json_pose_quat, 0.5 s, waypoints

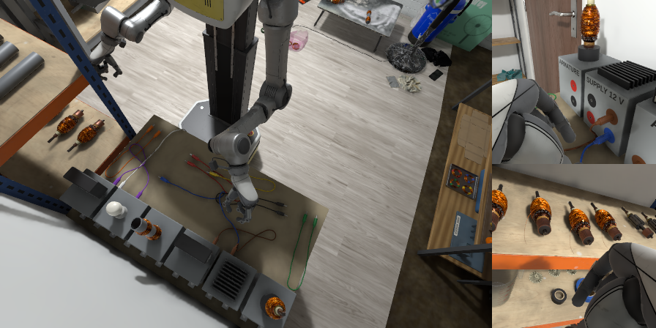R 327 -329 847, 12 17 -98, 82 -57 0, 13, tips 16 30 122, 18 72 124, 7 47 80, -11 44 71. L 585 425 909, 59 -5 -81, -23 -97 -11, 14, tips 16 -30 122, 18 -72 124, 7 -47 80, -11 -43 71. Base. Camera 739 484 1720, -38 -13 -92, -49 87 8
{"right": {"position": [0.327, -0.329, 0.847], "rotation": [0.047, -0.881, -0.462, -0.093], "gripper": 0.013, "thumb": [0.016, 0.030, 0.122], "index": [0.018, 0.072, 0.124], "middle": [0.007, 0.047, 0.080], "ring": [-0.011, 0.044, 0.071]}, "left": {"position": [0.585, 0.425, 0.909], "rotation": [0.018, -0.942, 0.130, -0.309], "gripper": 0.014, "thumb": [0.016, -0.030, 0.122], "index": [0.018, -0.072, 0.124], "middle": [0.007, -0.047, 0.080], "ring": [-0.011, -0.043, 0.071]}, "base": [0.000, 0.000, 0.000]}

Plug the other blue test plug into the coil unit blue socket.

{"right": {"gripper": 0.014, "thumb": [0.017, 0.029, 0.122], "middle": [0.007, 0.047, 0.079], "ring": [-0.011, 0.044, 0.070]}, "left": {"position": [0.568, 0.305, 0.918], "rotation": [-0.102, -0.869, 0.399, -0.273], "thumb": [0.016, -0.029, 0.122], "index": [0.017, -0.072, 0.124], "ring": [-0.011, -0.044, 0.071]}}
